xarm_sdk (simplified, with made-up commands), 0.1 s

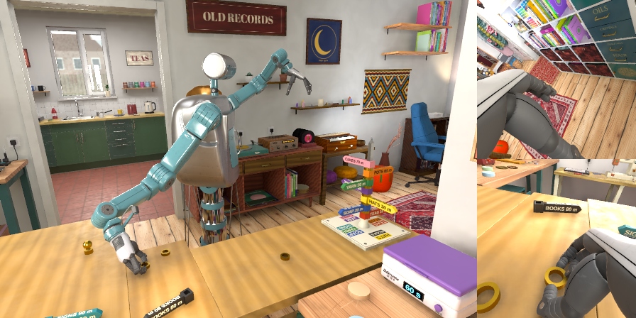R -81 -651 -2, 51 21 -84, 37 -93 -1, 16, tips 17 24 107, 17 66 108, 6 44 74. L 468 229 495, 0 0 -100, -100 0 0, 96, tips 15 12 123, 21 -106 124, 4 -106 125. Base. Camera 317 -1387 559, -12 96 -26, 99 11 -3
right.set_servo_cartesian([-80.6, -650.7, -2.5, -179.5, -33.3, 21.4])
right.set_gripper_position(145)
right.move_thumb(16.9, 23.6, 106.6)
right.move_index(17.3, 66.1, 107.9)
right.move_middle(6.0, 43.8, 74.3)
left.set_servo_cartesian([468.2, 229.0, 494.8, 179.9, 0.0, -90.0])
left.set_gripper_position(850)
left.move_thumb(15.2, 12.0, 123.1)
left.move_index(21.2, -105.7, 124.2)
left.move_middle(4.1, -106.2, 125.3)
base.move(0.0, 0.0, 0.0)

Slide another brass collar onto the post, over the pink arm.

right.set_servo_cartesian([-80.7, -650.5, -2.7, -179.4, -33.3, 21.4])
right.set_gripper_position(133)
right.move_thumb(16.9, 25.6, 105.6)
right.move_index(17.3, 64.1, 106.9)
right.move_middle(6.0, 43.8, 73.3)
base.move(0.0, 0.1, 0.0)
